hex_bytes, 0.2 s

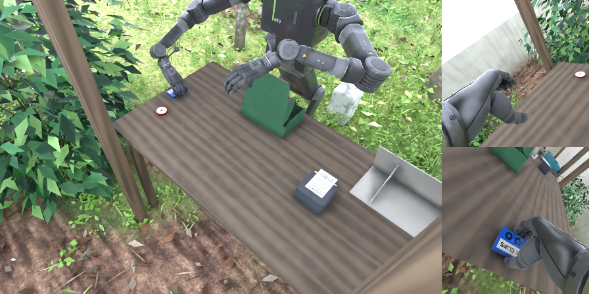R -235 1082 1286, 0 100 0, 70 0 -71, 56, tips 15 9 125, 21 80 125, 4 80 126, -12 82 122, -27 80 109. L 54 744 899, -37 93 0, 87 35 34, 72, tips 15 -3 124, 21 -90 125, 4 -90 125, -12 -91 122, -27 -93 108. Base. Camera 1898, -1 77 64, 100 1 0

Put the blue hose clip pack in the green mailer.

8008008008008008006DC8008128008008008028008198018007D18008007EF8018008008008008008003FF800800800800800800800800800800800800800800800800800800
